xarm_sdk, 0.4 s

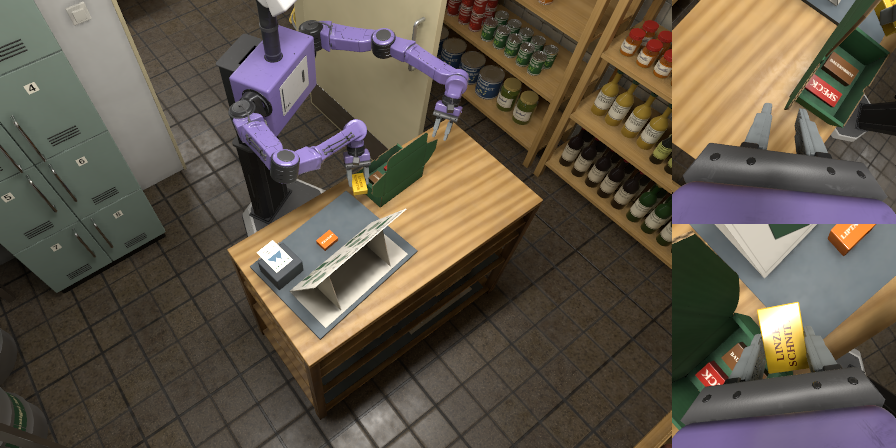R 476 -149 981, 25 -33 -91, -79 -61 0, 53. L 686 138 1063, 2 -50 -87, -100 -5 0, 34. Base. Camera 980 -1237 2583, -26 46 -85, 89 46 -2
right.set_servo_cartesian([476.3, -148.7, 981.1, 179.8, -24.1, -52.3])
right.set_gripper_position(482)
left.set_servo_cartesian([686.1, 138.1, 1062.6, 179.9, -29.8, -87.1])
left.set_gripper_position(310)
base.move(0.0, 0.0, 0.0)

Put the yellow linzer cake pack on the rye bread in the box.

right.set_servo_cartesian([508.5, -82.6, 987.9, 180.1, -24.1, -33.0])
right.set_gripper_position(465)
left.set_servo_cartesian([686.1, 138.2, 1062.4, 179.9, -29.8, -87.1])
